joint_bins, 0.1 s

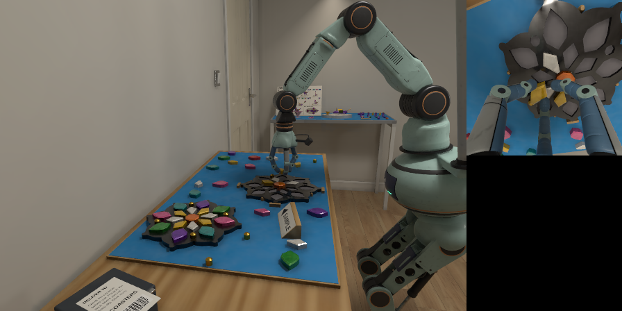R joints -15 29 107 -4 37 -26, 443 122 71, -1 -1 -100, 72 69 -1, 28, tips 0 -22 147, 18 10 146, -20 13 147. Torso joints 260. Base. Camera 359 1228 433, 24 -94 -26, -97 -24 -3

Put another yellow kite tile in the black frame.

119 127 131 126 127 118 44 128 128 128 128 128 128 128 128 128 128 128 128 128
